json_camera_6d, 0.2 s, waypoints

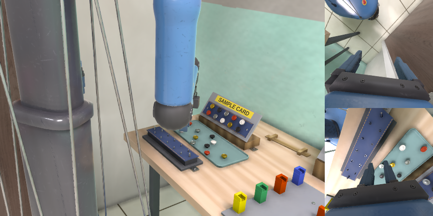R 79 63 1199, -2 92 40, 25 -38 89, 29. L -368 -76 1352, -1 92 40, -90 -19 40, 94. Base. Camera 617, 2 -92 -40
{"right": {"position": [0.079, 0.063, 1.199], "rotation": [-0.968, -0.120, 0.221, 0.250, -0.383, 0.889], "gripper": 0.029}, "left": {"position": [-0.368, -0.076, 1.352], "rotation": [-0.439, 0.357, -0.825, -0.898, -0.187, 0.397], "gripper": 0.094}, "base": [0.000, 0.000, 0.000]}

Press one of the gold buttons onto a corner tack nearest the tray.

{"right": {"position": [0.090, 0.061, 1.208], "rotation": [-0.995, -0.057, 0.076, 0.093, -0.396, 0.914], "gripper": 0.029}, "left": {"position": [-0.368, -0.076, 1.352], "rotation": [-0.439, 0.356, -0.825, -0.898, -0.187, 0.397], "gripper": 0.094}, "base": [0.000, 0.000, 0.000]}
